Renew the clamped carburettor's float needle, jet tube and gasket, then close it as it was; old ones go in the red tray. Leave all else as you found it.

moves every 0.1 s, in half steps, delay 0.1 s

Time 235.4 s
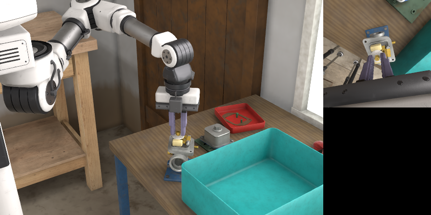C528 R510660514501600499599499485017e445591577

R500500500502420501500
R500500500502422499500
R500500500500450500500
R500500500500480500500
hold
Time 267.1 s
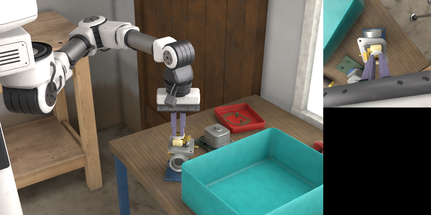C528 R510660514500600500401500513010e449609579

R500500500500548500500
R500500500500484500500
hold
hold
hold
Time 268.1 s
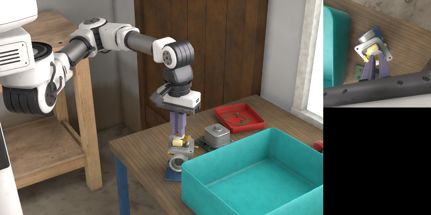C528 R510660514500600501414500550010e449610579

R500500500500528500500
R500500500500510500510
R500500500500504500507
hold
hold
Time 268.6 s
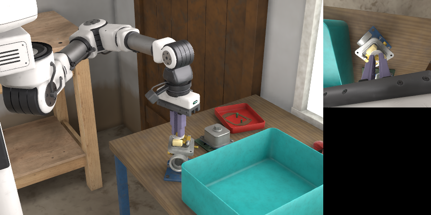C528 R510660514500600501423500564012e449611579

R500496500
R500478500
R505464505500492500500
R528472528500466500500
R553492554500438500500
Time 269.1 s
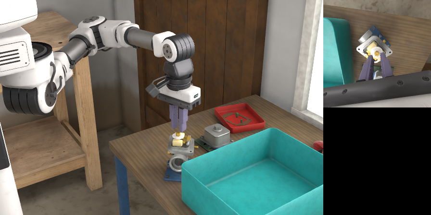C528 R511655515500600501420500560017e449609579

R568510571500422500500
R574524576500414500540
R574532576502412499540e517514495
R574538576502414499540
R568550571502420499540
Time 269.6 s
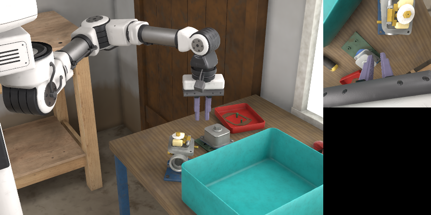C528 R530660534499600500401499489017e451608578

R560558563501430498540
R540558541501454498540
R519550518501478498534
R505530505
hold
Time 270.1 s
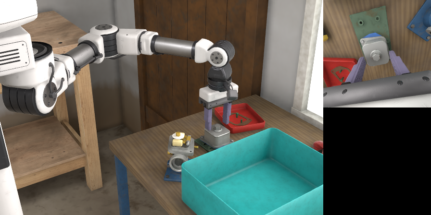C528 R541674546499600500416499446057e456614576

R498502501500500500500
hold
R500500500
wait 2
R500516500500502500500
R502534499
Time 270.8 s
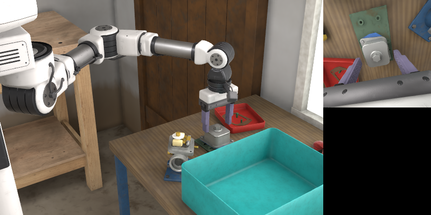C528 R541675546499600500415500447076e456615576

R502538499
R502530501499502498500
R501516502
R500504500
hold
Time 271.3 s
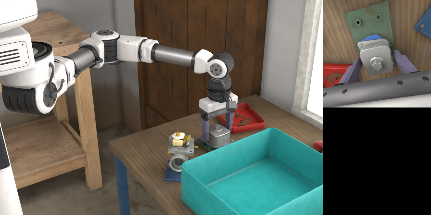C528 R541682546500600500415500448076e456619576

R500500500500500500492
hold
R500500500
hold
R500500500500500500492
R500500500500500500492
R500500500500500500492
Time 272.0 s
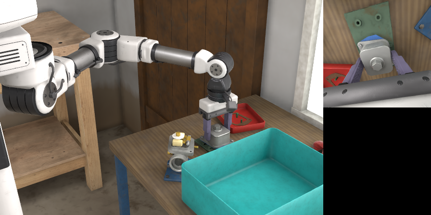C528 R541682546500600500415500448064e456619576

R500500500500500500492
hold
R500500500500500500492
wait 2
R500484500
R500470500
R500466500
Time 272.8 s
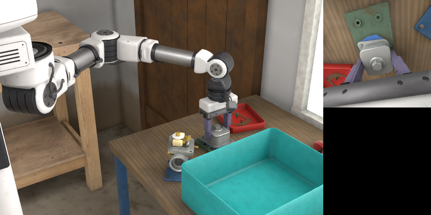C528 R541681546500600500415500448059e456618576

R500474500
R500486500
hold
hold
R500514500
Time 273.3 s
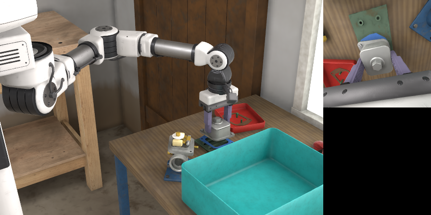C528 R541676546500600500415500448059e456615576

R500528500
R500528500
R500520500
R500516500
R500514500
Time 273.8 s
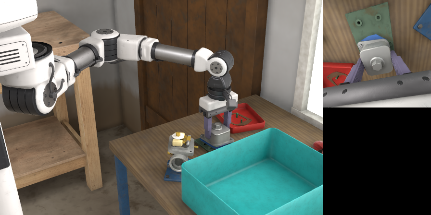C528 R541681546500600500415500448059e456618576

R500508500
hold
hold
R500490500
R500472500
R500464500
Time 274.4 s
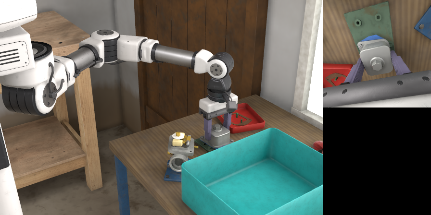C528 R541682546500600500415500448059e456618576

R500470500
R500482500
hold
hold
hold
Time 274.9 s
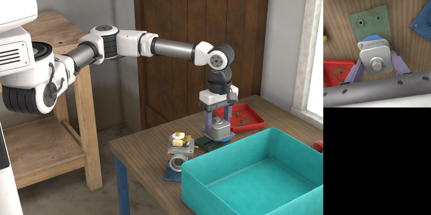C528 R541675546500600500415500448059e456615576

R494462493500504500500
R485426481500512500500e492470502
R468408465500522500500
R456410450501532502500
R444418438501542502500
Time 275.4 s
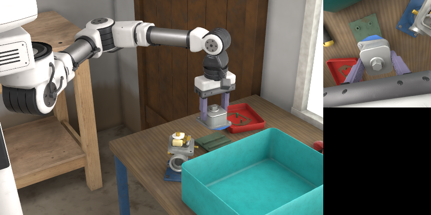C528 R536660540500600500409500459059e454609577

R438430429498546501500
R432442423498550501500
R429452419499552502500
R430474423499550502500
R439500431499544502500
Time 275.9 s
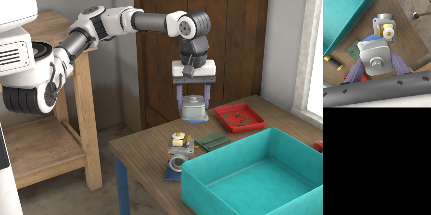C528 R519643521500600500400500503059e450601577

R462530458499528502500
R488554485
R499562498
R500556500499500498500
R498542499503500495500
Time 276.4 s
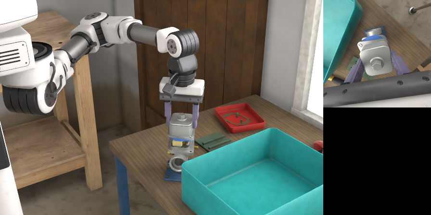C528 R513655513499600500402499519059e451605578

R496530499504500493500
R498516499
hold
hold
hold
R500502500
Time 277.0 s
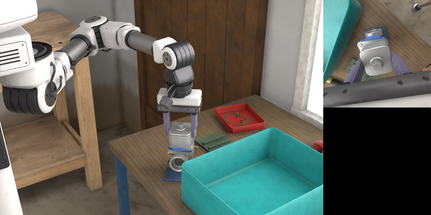C528 R512660513503600502402503519059e450608578

R500506500502500499500e504508499
R498506501
hold
R500500500
hold
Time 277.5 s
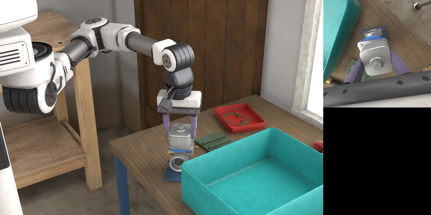C528 R512661513503600503402503519059e450610578

R502500501
hold
hold
R502498501499500502500
R502500501499500504500
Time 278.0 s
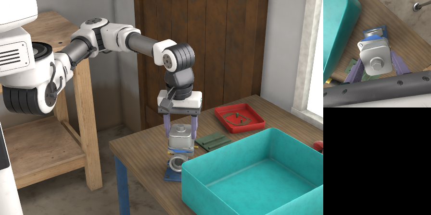C528 R512662513503600502402503519060e450610578

R502500499497500505500
R500502500
R500504500
R500506500
R500506500
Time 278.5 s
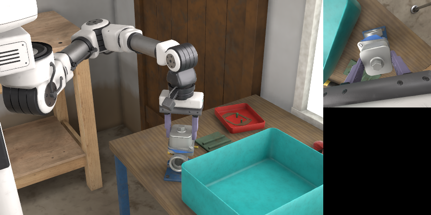C528 R512662513500600501402500519059e451611578

R500504500
hold
hold
R500500500500500500500
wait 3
R500500500500500500516
hold
hold
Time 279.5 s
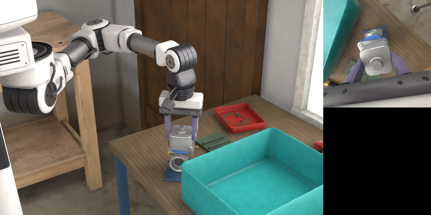C528 R512663513501600501402501519062e450611578

hold
R500494500
R500474500499500502500
R500458500
R499448498
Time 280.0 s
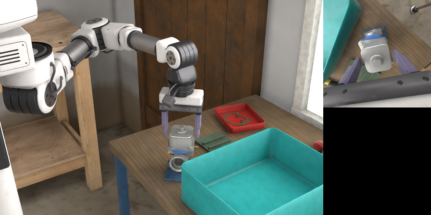C528 R512659513500600500402500519075e451610578

R512450505500496500500
R542458518502486499500
R570470531502478499500
R591488540500474500500
R601504546500470500474
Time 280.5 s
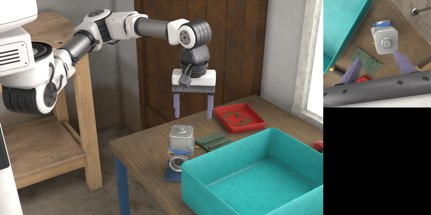C528 R523648518500600501400500508075e454603576

R603516547501470498500
R603522547501470498500
R603526547501470498500
R603532545501470498500
R601538546501470498500
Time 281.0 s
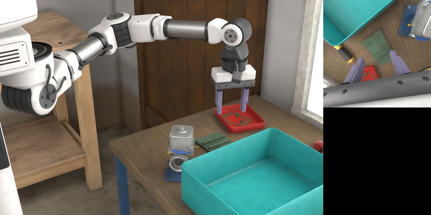C528 R550653531499600500402499479053e468604569

R598544545501470498500
R594550544501472498500
R589560541501474498500
R579572535501476498500
R561576527501482498500
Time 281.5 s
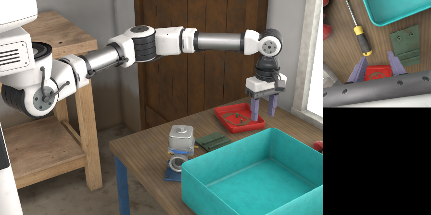C528 R575667542499600500411499454049e485610556

R535570516502490499500
R516552506
R505526503
R500508500
hold
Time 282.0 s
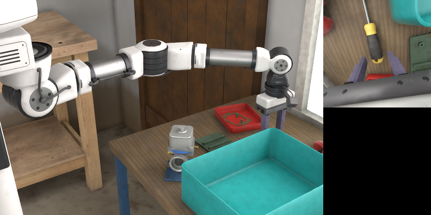C528 R582680545499600500414499448049e492618548

hold
R502522506494500510493
R502544508489500520500
R501548504490500517500
R499538502
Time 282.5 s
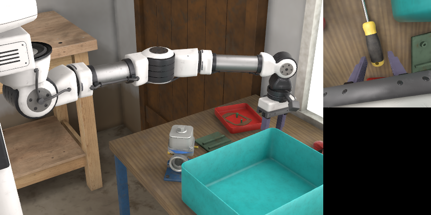C528 R582686546490599494415488449049e497621541

R499518502
hold
hold
hold
R501500502500500500460
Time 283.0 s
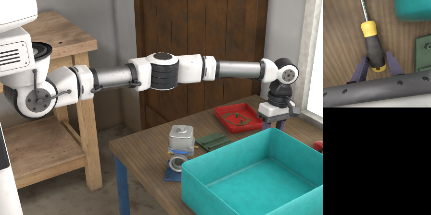C528 R582690546488599494415487449042e499623536

R501500502500500500460
R500500500500500500460
R499500498
R500500500500500500461
hold
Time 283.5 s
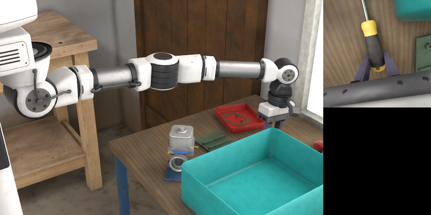C528 R582690546488599494415487449032e499623536

R500500500
hold
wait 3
R500470500501502502500
R498436501502504501500
R498404501504506501500
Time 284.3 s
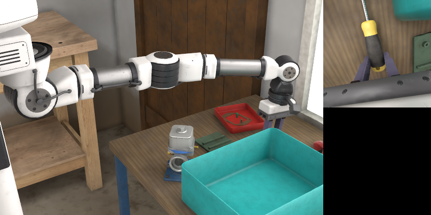C528 R582686546487599494415486449031e500622536

R496386501507510504500
R496376501514516507500
R492376502523524508500
R491378504531534508500
R489380507539542508500
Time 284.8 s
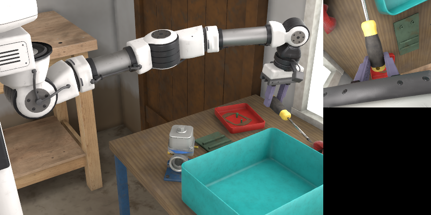C528 R580654547483598511408489462031e500606534

R490394509545548507500
R492410508549550504500
R494430508549550499500
R497444505548550496500
R499458502546550492500
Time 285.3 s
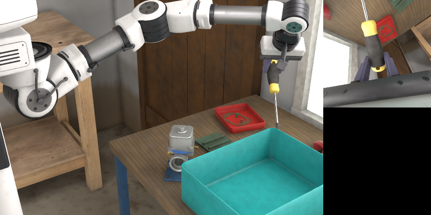C528 R578629549497582558400494504031e494588537

R500468500543550489500e451464544
R502482499540548485500e454492553
R503490497537546482500e458516561
R503502495536546480500e458530563
R502512493535544476500e459532558
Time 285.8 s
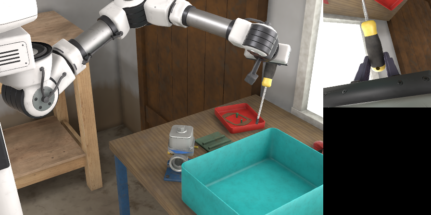C528 R579622549538551577411498546031e481582550

R502532491530542473500e461528549
R501552489526540474500e467524540
R500576492522532480500e484526525
R498590494512522484500e500536515
R499574496506512492500e508534506
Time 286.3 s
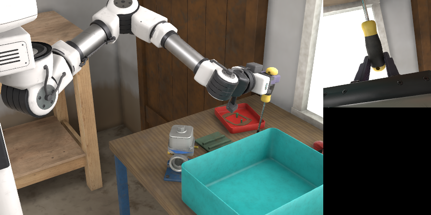C528 R579636547572520567432500573031e473589562

R499548498e512518497
R500528500e511504493
R500518500500500500500e507498494
R498518501e503500497
Re500500500
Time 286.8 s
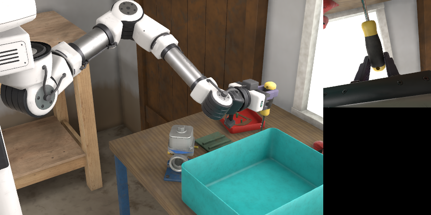C528 R579644547575515565435500576031e475594561

hold
hold
R487520489491500513500
R474522480483500521500
R466524472476500527500
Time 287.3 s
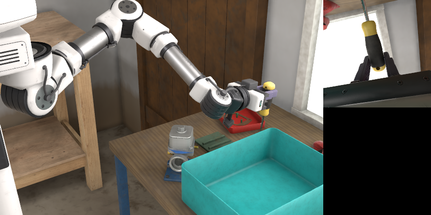C528 R578644545574518564435500576032e475592561

R465526468473500530500
R473528474471500532500
R483528482471500532500
R491526490469500533500
R497526495467500533500e484518519
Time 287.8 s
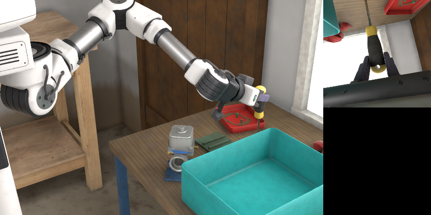C528 R571645540566547559434498575032e470587562

R499524496469500531500e490538523
R498524494469500531500e496532516
R498524494467500533500e498520509
R498522494467500533500
R499522496469500531500
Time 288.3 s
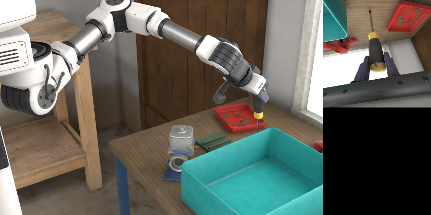C528 R570646539550574546434498575032e469590565

R498522494469502531500
R498520494469500531500
R498520494469500531500
R498518494469500531500
R498518492469500531500
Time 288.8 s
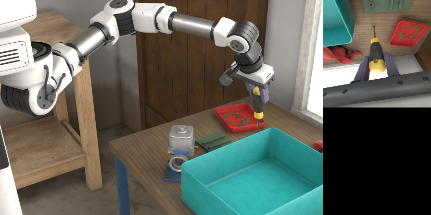C528 R570647539529592527434498575032e472592564

R498516492469500531500
R498516492470502528500
R500514492480502520500
hold
hold
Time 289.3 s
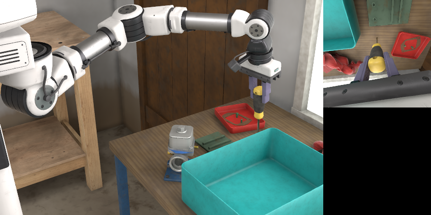C528 R570648539510599511435498576031e478596560

hold
R498490494
R497466495492500502500
R493440496494490502500
R483426492498476501500
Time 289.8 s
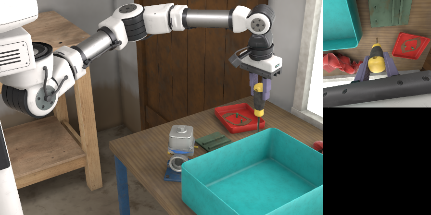C528 R569643538509599508434500575031e478595559

R466422480498448501500
R446422469499420502500
R435432463497404503500
R430444462496400501500
R430456462496398501500
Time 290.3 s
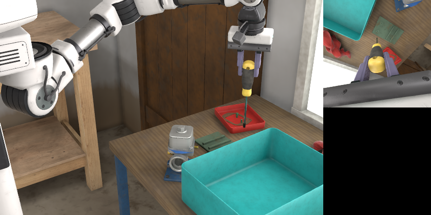C528 R557624531502600509402500520031e474582558

R432462460496398501500e467470507
R434464460496398499500e468482512
R432468460496398499500e467488515
R432472460496398499500e465488515
R434476460498398499500e467496517
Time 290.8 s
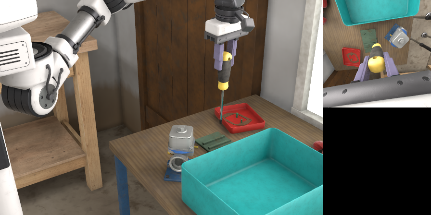C528 R538614520496600504427500431031e464574560

R436478459498398499500e472502518
R436480459497398497500e470500518
R434484460499398496500e469498516
R436492461499402498500e475504515
R451508471500424500500e480506511
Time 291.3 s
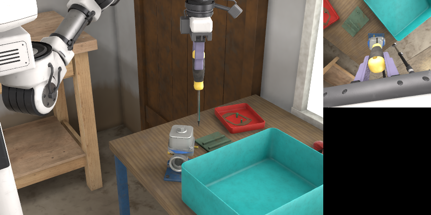C528 R520608509499600500514500401031e455573565

R469520483500450500500e481498507
R485516491500474500500e488494503
R495506497e496498501
hold
hold
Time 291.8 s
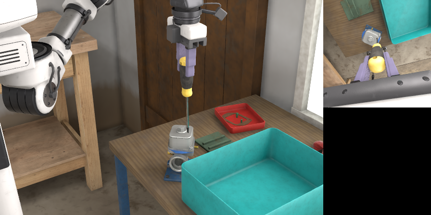C528 R515611506499600499545499411031e451573566

R507500488502488499500e517506495
R513502478502476499500e531510492
R512512482500474500500e521508494
R506524492500474500500e506506500
R501536498500472500500e506518507
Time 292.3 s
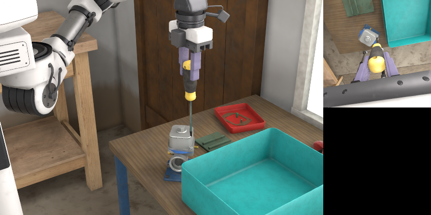C528 R517613503499600499559500419031e455575565

R499542498500472500500e511532512
R500532500500482500500e509528510
R500518500500492500500e503514505
R500508500
R500502500
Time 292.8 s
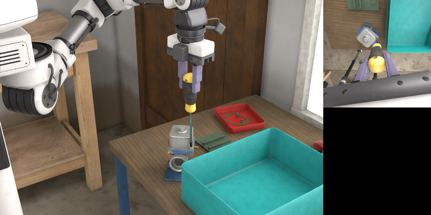C528 R517621502499600499572500430031e457580567

hold
hold
R500490500
R500480500500508500500
R499486502500548500500
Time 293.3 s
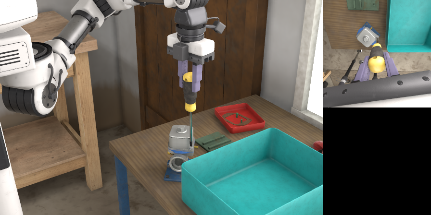C528 R517619502499600499571500430031e457580567

R497498505499584498500
R499504504500564500500
R501502502500524500500
hold
hold
